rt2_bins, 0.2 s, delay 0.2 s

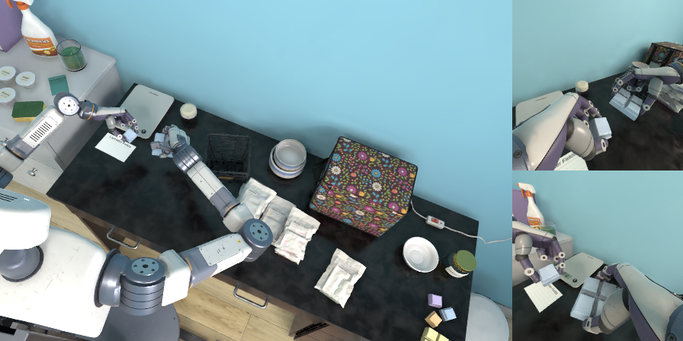R 597 -65 148, 7 56 -83, 98 10 15, 72, tips 13 3 124, 24 89 125, 7 91 125, -10 43 56, -22 42 51. L 601 59 159, -33 -57 -75, -87 49 2, 21, tips 12 -20 124, 19 -67 126, 6 -45 63, -10 -43 56, -22 -42 51. Base. Camera -58 -425 1290, 48 1 -88, 20 -98 9

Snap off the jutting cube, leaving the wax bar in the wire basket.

0 132 101 137 112 136 109 103 128 128 128 128 128 128 128 128 128 128 128 128 128 128 128 125 134 142 128 128 128 238 129 128 128 128 128 128 128 128 128 128 128 128 128 128 128 128 128 128
